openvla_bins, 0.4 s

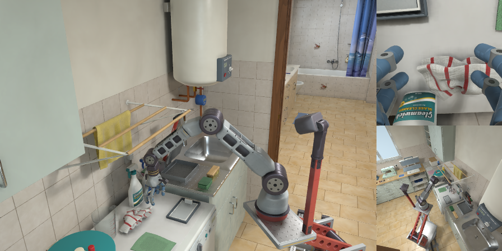R -181 397 1734, 3 93 37, -47 34 -81, 82, tips 18 -49 147, 18 49 147, -18 49 147, -18 -49 146. Base. Camera 1981, -3 -93 -37

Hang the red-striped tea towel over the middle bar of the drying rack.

114 141 132 130 173 146 234 128 117 128 128 140 128 128 140 128 128 117 128 128 128 128
